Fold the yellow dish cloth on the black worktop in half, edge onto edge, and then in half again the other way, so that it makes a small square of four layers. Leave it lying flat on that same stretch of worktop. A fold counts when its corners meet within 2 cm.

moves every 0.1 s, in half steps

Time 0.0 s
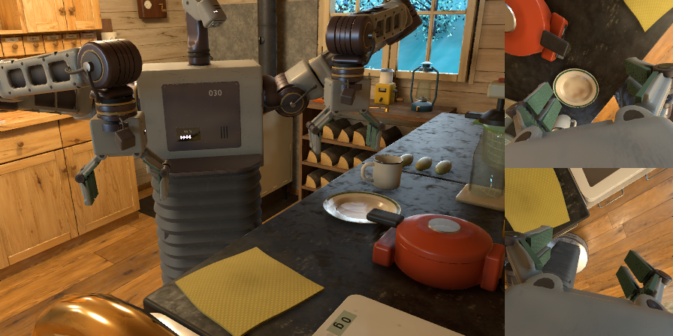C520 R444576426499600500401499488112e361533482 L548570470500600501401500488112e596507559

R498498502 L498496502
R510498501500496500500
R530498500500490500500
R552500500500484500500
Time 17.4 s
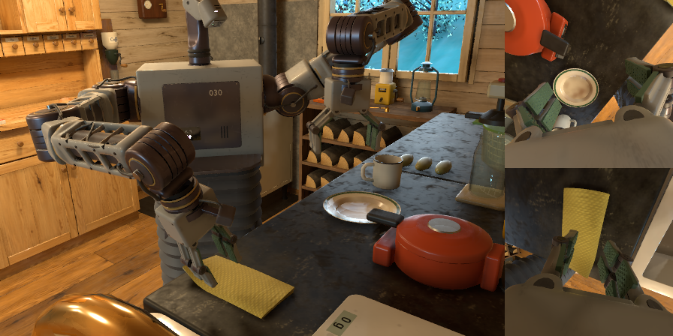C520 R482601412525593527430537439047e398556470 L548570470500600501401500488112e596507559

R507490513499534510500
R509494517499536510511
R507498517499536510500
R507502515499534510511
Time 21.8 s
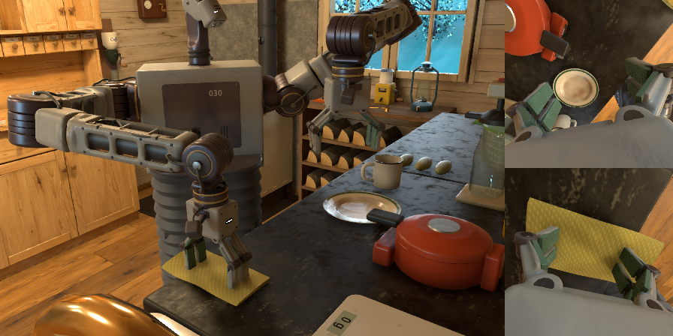C520 R480617431500600500421500561098e387549471 L548570470500600501401500488112e596507559

hold
R477504518498498498500
R458506533494498494504
R458512531489500485500
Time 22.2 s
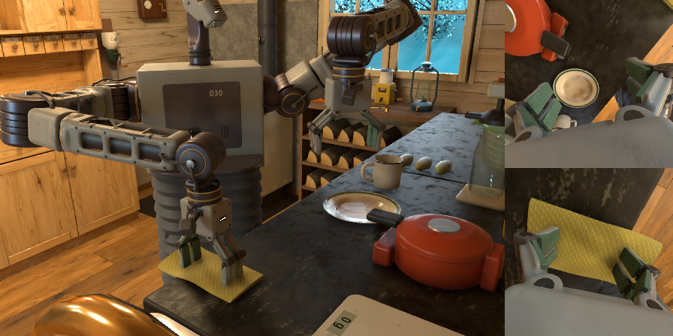C520 R476618434502600498421503561100e381549472 L548571470500600501401500488112e596507559

R470518522485502481500
R483514513485500479500e445510516
R491512507485500481490
R500506502491500487490
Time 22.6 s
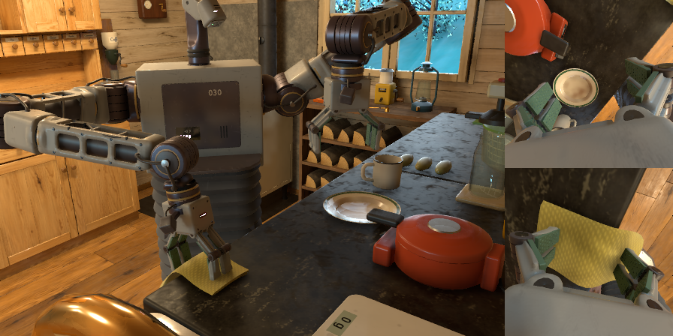C520 R471621437517598487423521560102e367551476 L548570470500600501401500488112e596507559

R504500498496500494490
R502496498498500496490
R500496500496500496490
R496496504494500494490
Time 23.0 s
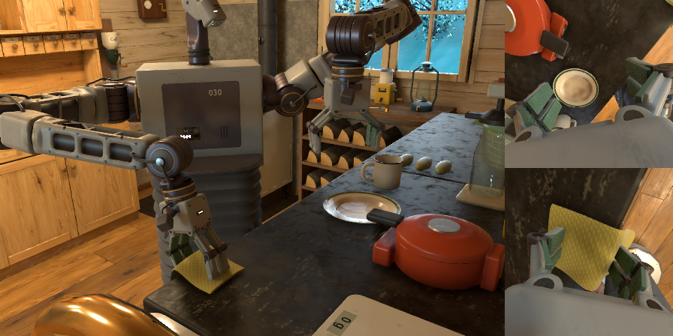C520 R472620437521597484424526559084e364551477 L548570470500600501401500488112e596507558

R491496507495500492490
R487496511493500491490
R487498511491500489490
R485498513489500485490
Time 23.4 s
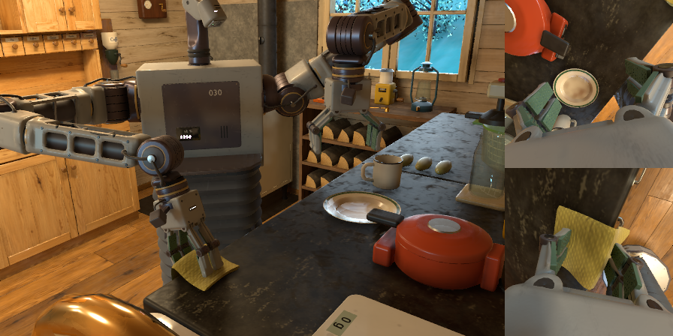C520 R470619439528594478426535557067e358552480 L548570470500600501401500488112e596507559

R483498513487500483490
R483498513485500481490
R485498511483500479490
R485498511483500479490
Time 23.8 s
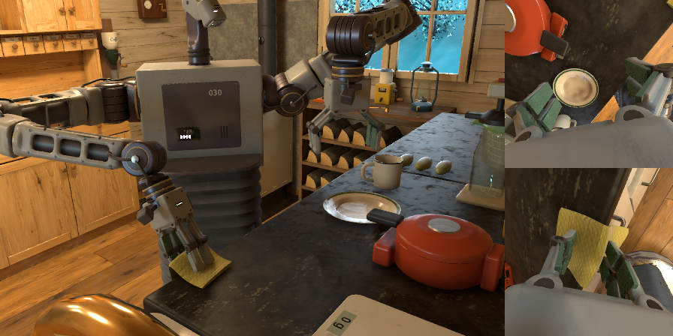C520 R466619441541586468432551552049e347555486 L548570470500600501401500488112e596507559

R487496509483500479490
R489494509484500477490
R489492507483500479490e464516534
R494494506491500487490e481508519
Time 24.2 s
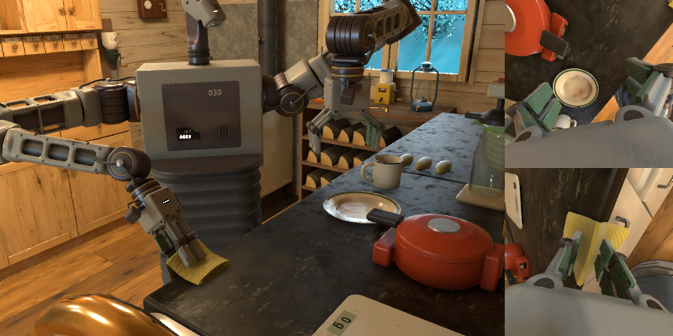C520 R464618443553574459442568545032e337559494 L548570470500600501401500488112e596507558

R500496502496500496500
hold
hold
R502498498500500498497
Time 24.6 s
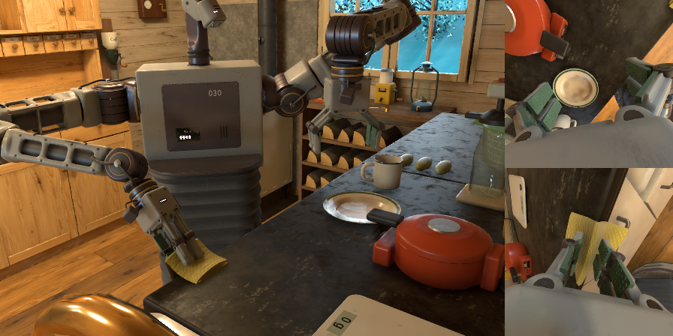C520 R463617444555572458443569544028e336560495 L548570470500600501401500488112e596507558

hold
R502498496498500500500
hold
hold
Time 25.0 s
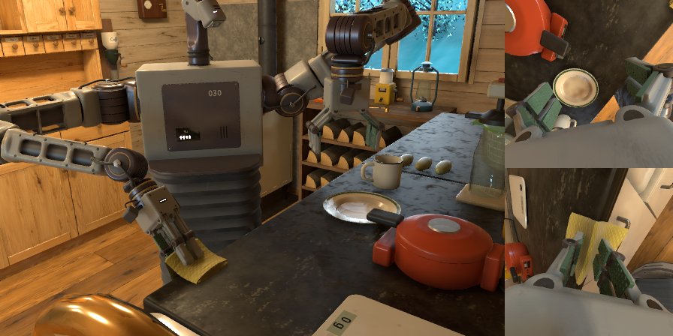C520 R463617444555572458443569544028e336560495 L548570470500600501401500488112e596507558

hold
hold
R500480500498500498492
R498460502496500496500
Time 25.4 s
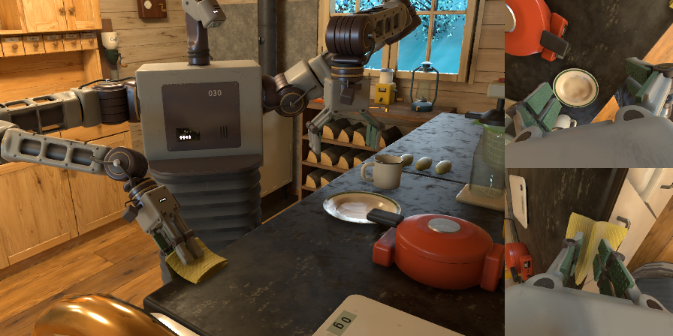C520 R463616444555572458443569544025e336559496 L548570470500600501401500488112e596507558

R500442500
R506428496e504470496 Le498498494
R515428491e511466489
R523440484
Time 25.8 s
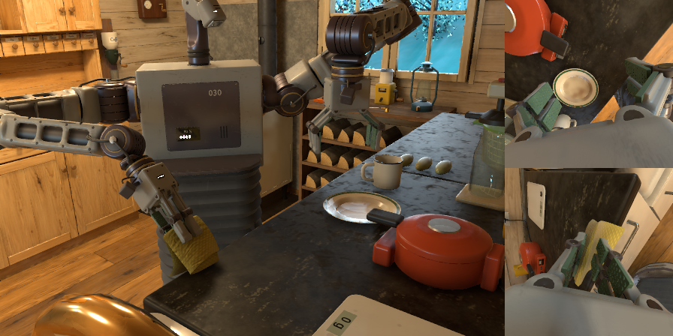C520 R464602443556571457444571543021e336554496 L548570470500600501401500488112e596507558

R542458469
R559474452
R572488443
R578496441e582496444
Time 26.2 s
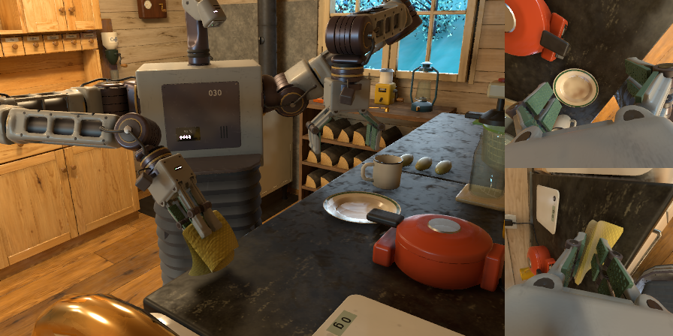C520 R474597435556571457444570543021e348552486 L548570470500600501401500488112e596507558

R574504445498500498500e575500453
R566510450496500496500e569504463
R549516463494500494500e548514475
R530518476492500493500
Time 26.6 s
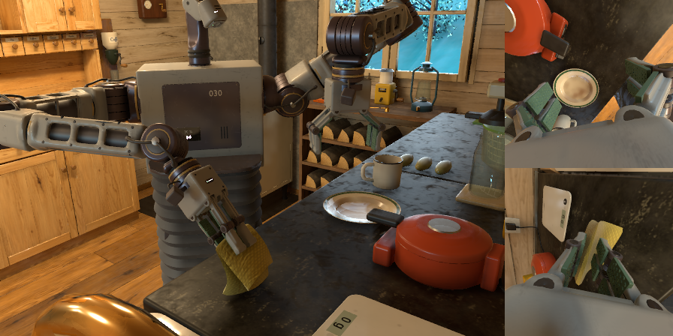C520 R492599422557569456445572542021e362552478 L548571470500600501401500488112e596507559

R511512489
hold
hold
R498498504500500498500
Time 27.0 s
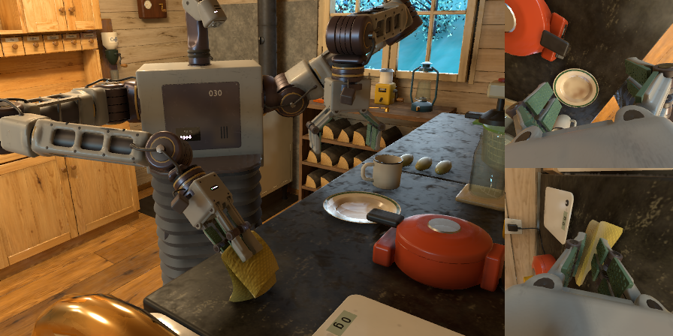C520 R493601420558567455446574541021e364554477 L548570470500600501401500488112e596507559

hold
hold
hold
hold
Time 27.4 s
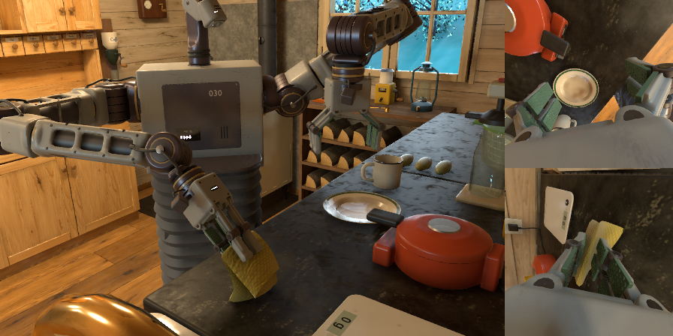C520 R493601420559567455447574541021e364554477 L548570470500600501401500488112e596507559

hold
hold
hold
hold
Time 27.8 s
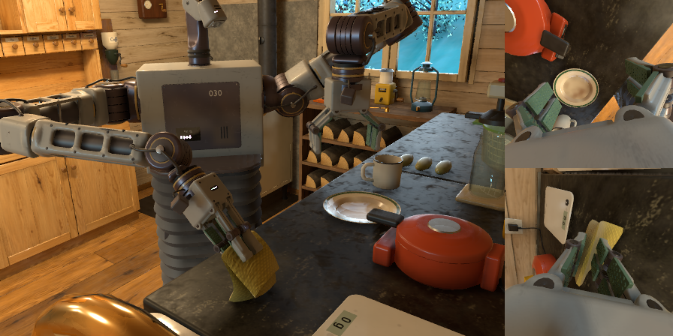C520 R493601420559567455447574541021e363554477 L548570470500600501401500488112e596507559

R489510507496500496500
R481522515494500494500
R470526522495500492500
R464522528495500492500
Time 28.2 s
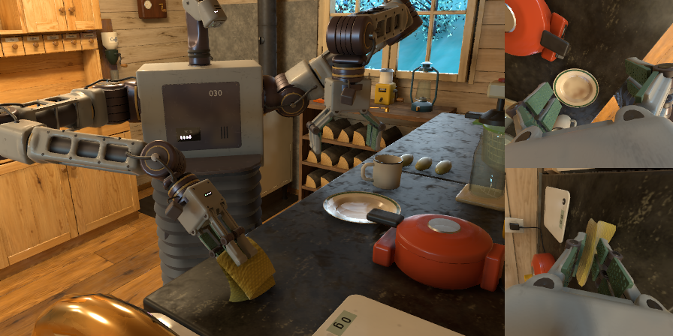C520 R490605423561563453450577539021e358558479 L548570470500600501401500488112e596507559

R462522529493500491500
R466520528493500491500
R472516522496500494500
R479512519500500500515
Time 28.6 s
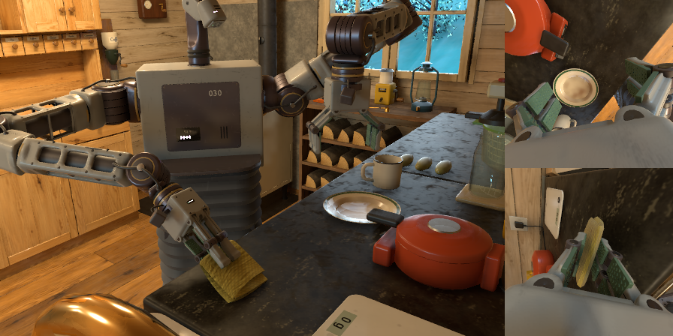C520 R483610428565558450454582535021e349564485 L548570470500600501401500488112e596507559

R485506513509500511500e504476496
R489502507518500523520e523452482
R494496506522500530500e536448476 Le498498496
R491496509522500530512
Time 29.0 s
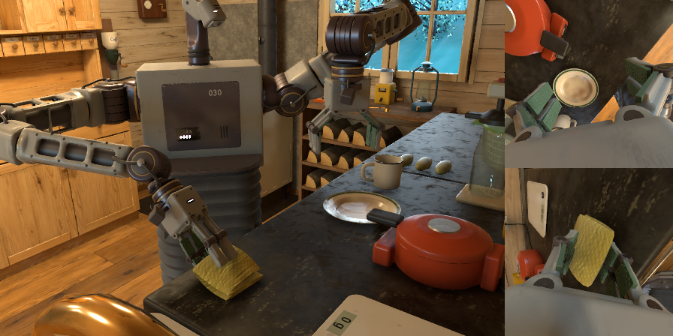C520 R480612430555572457443570544046e352556483 L548570470500600501401500488112e596507558

R489492509522500528500
R487494511522500530510
R485498513522500530500
R485502515522500530505
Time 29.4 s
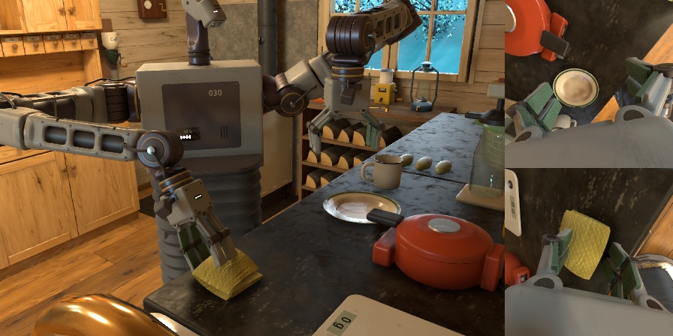C520 R477611432537588471430547554064e360550479 L548570470500600501401500488112e596507559

R487504513522500528500e547478481
R489506509522500528500
R492506505520500527500
R496506504518500525500
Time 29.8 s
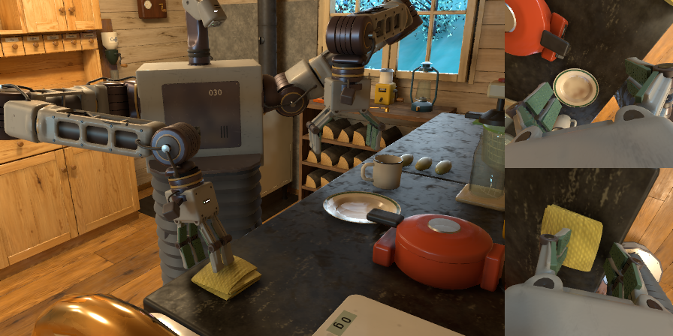C520 R475613434518598486423522559069e370546475 L548570470500600501401500488112e596507559

R498504502513500517500
hold
R496502504502500502500
hold
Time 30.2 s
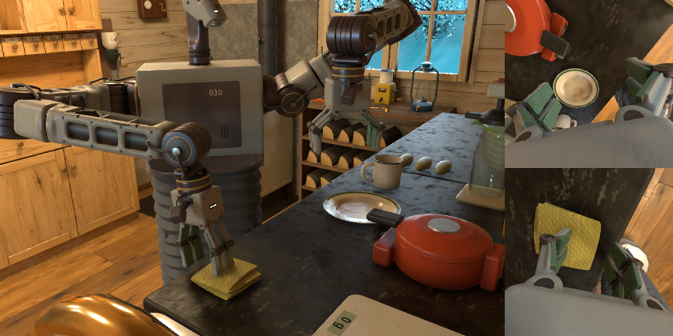C520 R475613434510599493421512561069e375545474 L548570470500600501401500488112e596507559

hold
hold
hold
R498488502
R498470502
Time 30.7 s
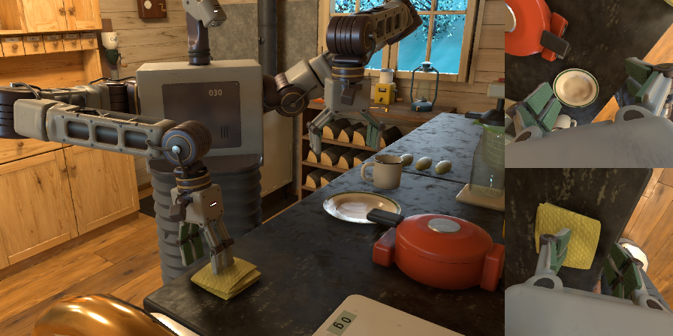C520 R475612434510599493421512561069e375545474 L548570470500600501401500488112e596507559

R498450504
R496432504e502474504
R494418506e499462508
R491412507
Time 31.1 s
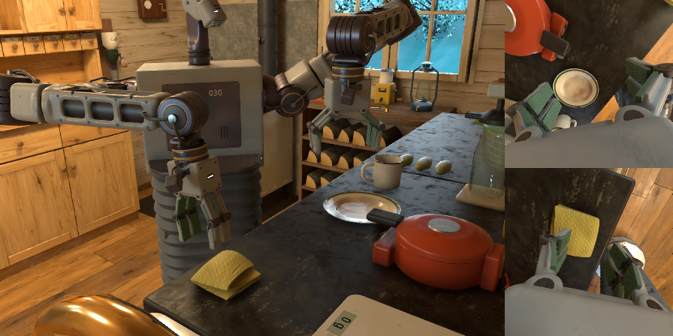C520 R475597435510599493421512561068e375539475 L548570470500600501401500488112e596507559

R489412509
R487420509
R487438509
R489458507
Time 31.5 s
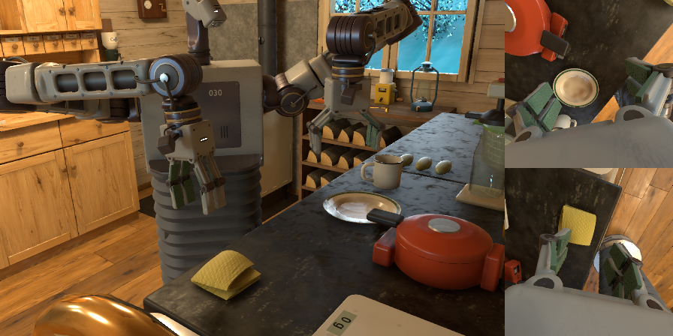C520 R473582437510599493421512561068e373533477 L548570470500600501401500488112e596507559

R494478504
hold
hold
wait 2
R496496504
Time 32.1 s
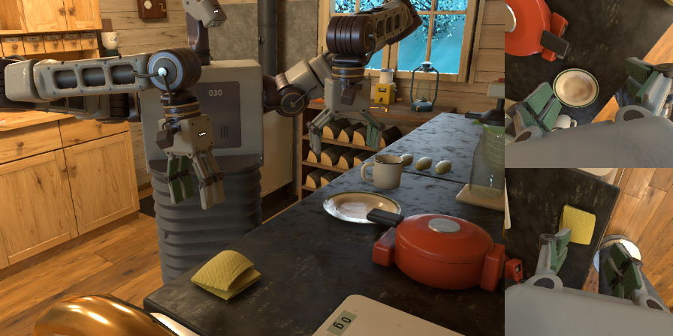C520 R472580437510599493421512561068e373532477 L548570470500600501401500488112e596507559

R496496506
hold
hold
hold
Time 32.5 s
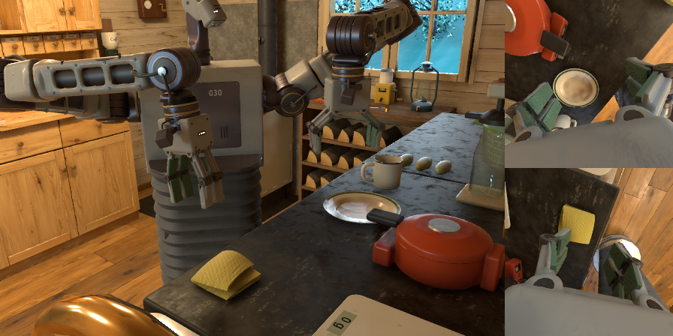C520 R472580437510599493421512561068e373532477 L548570470500600501401500488112e596507559

R520514499506500506510
R546534495511500515519e580502479
R565554492513500519500e608510475
R571566493513500519517e618524478
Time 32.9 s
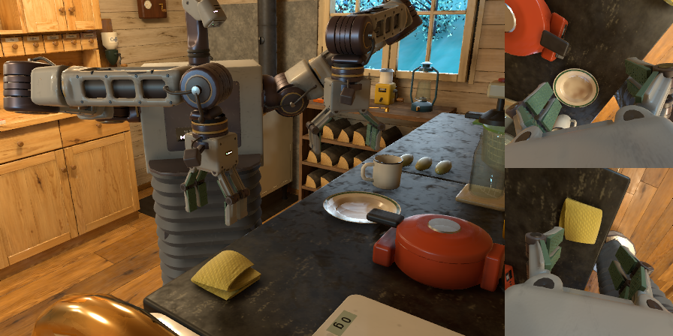C520 R483589436499600501421498561090e387533474 L548570470500600501401500488112e596507559

R564576496515500519500e617536484
R552582498515500519500e611544492
R532576498513500517500
R514566499509500515495
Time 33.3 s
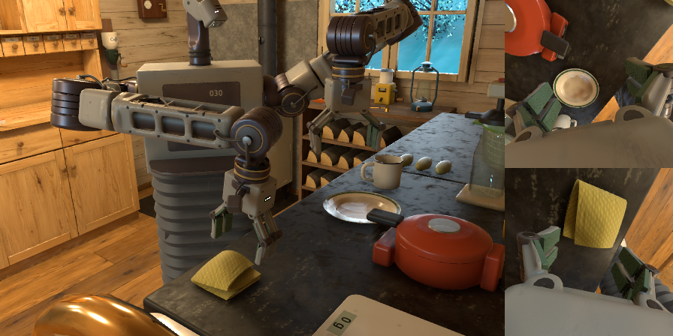C520 R493607435484598513423479560096e410542472 L548571470500600501401500488112e596507559

R504548498505500508500
R502532498502500502491
R500522496
R498516496498500500493
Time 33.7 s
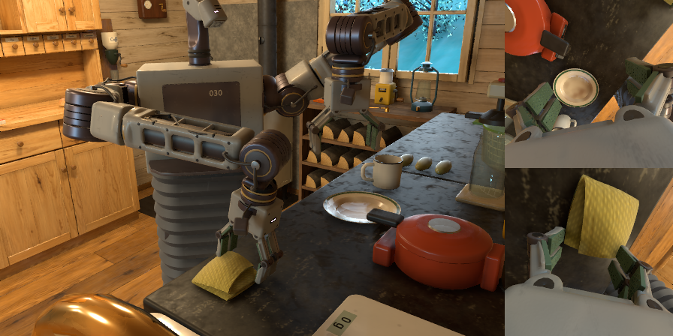C520 R494614434481597515423476559085e415547472 L548570470500600501401500488112e596507559

R500506496500500500500
R500502496502500502490
R500498498502500502490
R500496498502500502495
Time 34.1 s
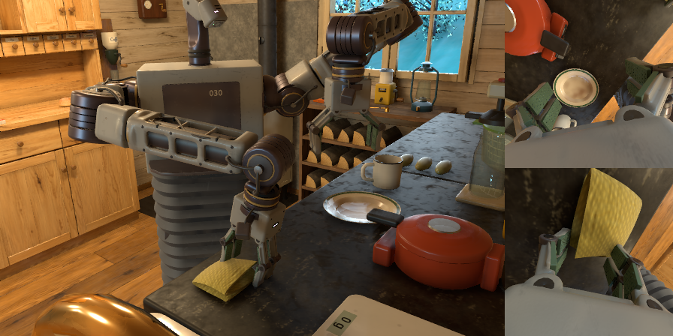C520 R495615433480597516424474559068e418548472 L548570470500600501401500488112e596507559

R500496498502500502500
R500496500502500504500
hold
hold
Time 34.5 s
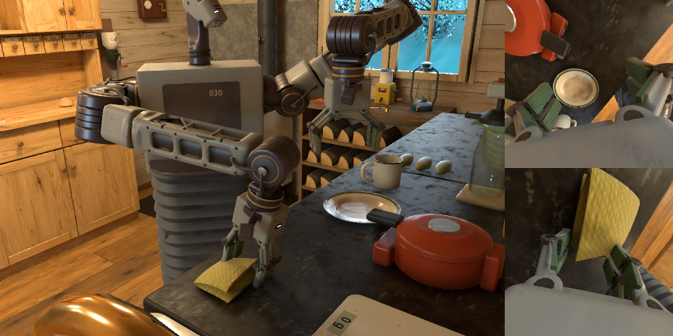C520 R495615432478596517424472559067e421549473 L548570470500600501401500488112e596507559

hold
R498496502
hold
R498494502
hold
hold
R498498502
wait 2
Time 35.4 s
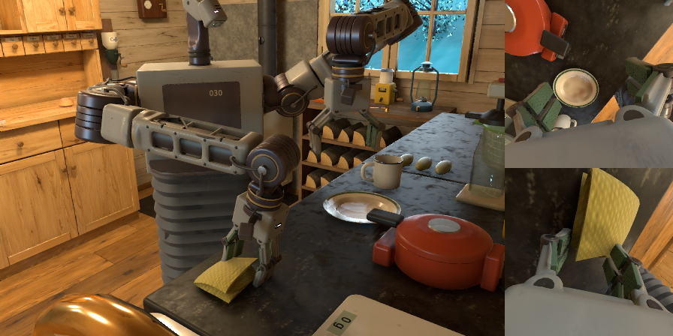C520 R495614432478596517424472559067e421549473 L548570470500600501401500488112e596507559

R496498504498500498505
R494500506498500496509
R492500505496500496500
R492500505496500496504
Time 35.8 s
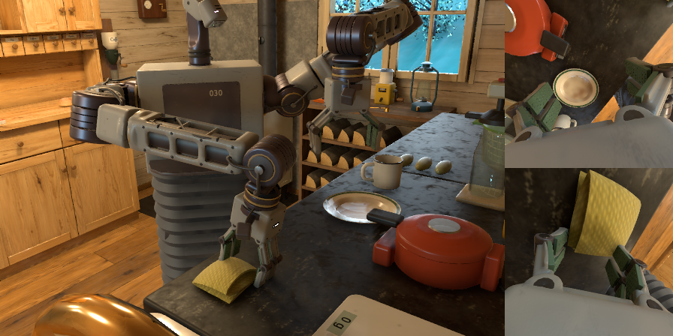C520 R495615432480597515424475559076e418548472 L548570470500600501401500488112e596507559

R494500506498500496500
R494500506498500496500
hold
hold
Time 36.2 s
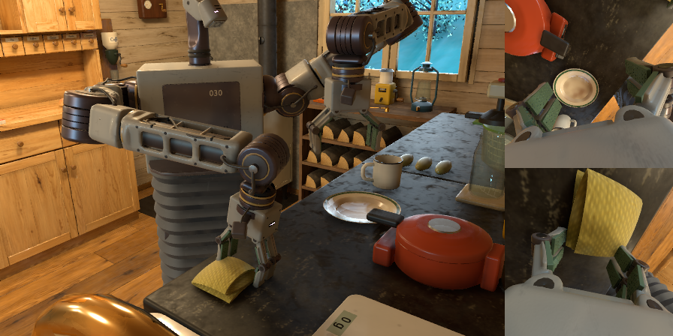C520 R494615433482597514423478560080e414548472 L548570470500600501401500488112e596507559

hold
hold
R500492500
R502486498
R502478500e516490503
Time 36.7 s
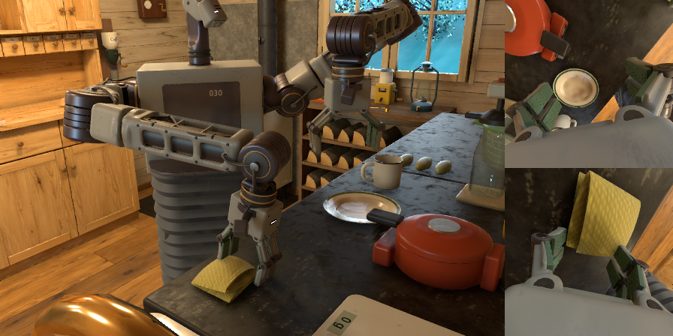C520 R494614433482597514423477560080e415548472 L548570470500600501401500488112e596507559

R500472500e510486505
R498464502e510486503
R496452504
R490430505494500494500
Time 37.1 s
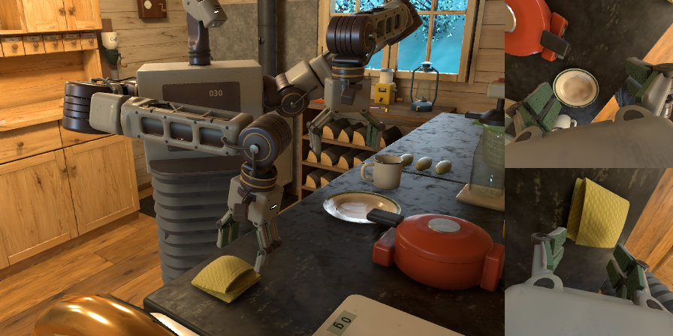C520 R494605433483598513423478560080e415544473 L548570470500600501401500488112e596507559

R483412509489500487500
R465410518489500485500e430454501
R450420525489500485500e418458504
R436432530489500485500e403468509
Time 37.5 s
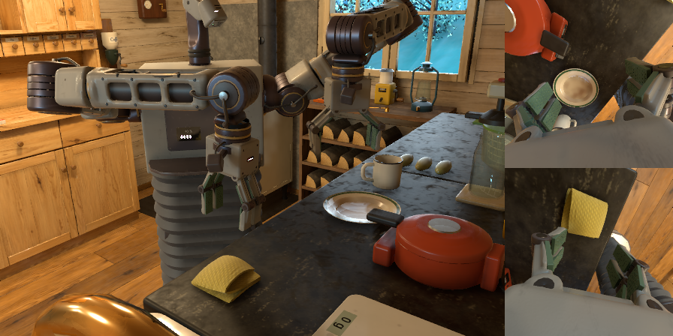C520 R486587436494600504421493561080e399534473 L548570470500600501401500488112e596507559

R430448533491500485500e395480515
R436462532491500487500
R448476526493500489500
R471488514496500494500
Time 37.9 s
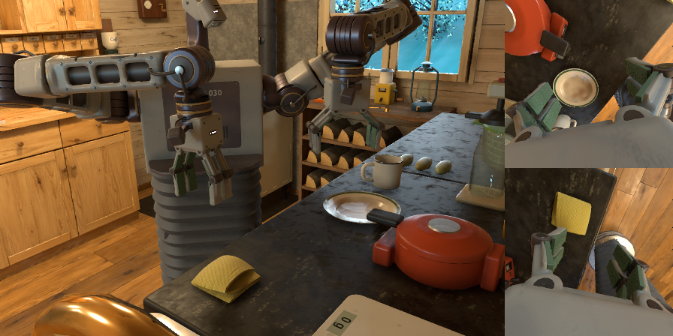C520 R474580442504600496421505561080e378530477 L548570470500600501401500488112e596507559

R490496505
hold
hold
hold
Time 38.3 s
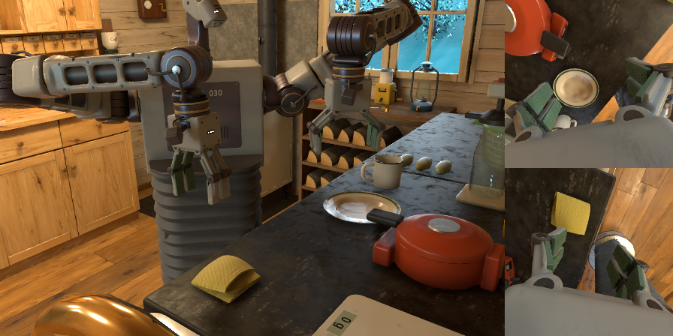C520 R474580442504600497421505561080e376530477 L548571470500600501401500488112e596507559

hold
hold
R496498502
R496498502
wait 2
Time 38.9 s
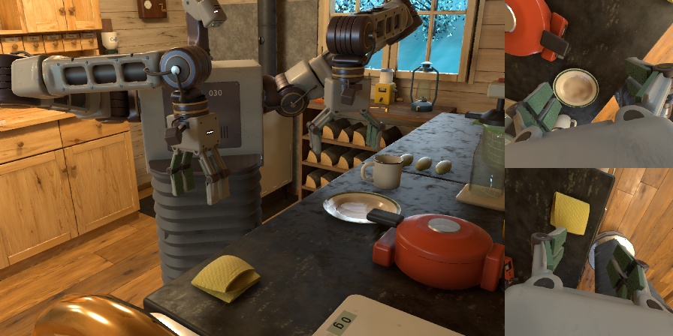C520 R473580442504600497421505561080e376530477 L548570470500600501401500488112e596507559

R513516489502500502509
R532538474504500504521
R545558465506500506500
R547570463506500506519
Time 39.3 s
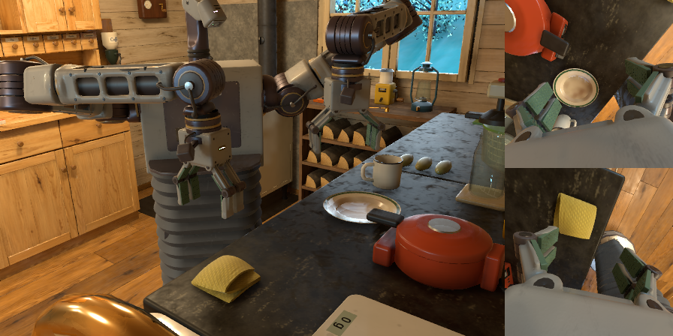C520 R479588437501600500421500561101e385534474 L548570470500600501401500488112e596507559

R542580467504500506500e573534483
R532584472504500506500e563536488
R519576483504500506500e549538491
R509566493504500504500e532534494
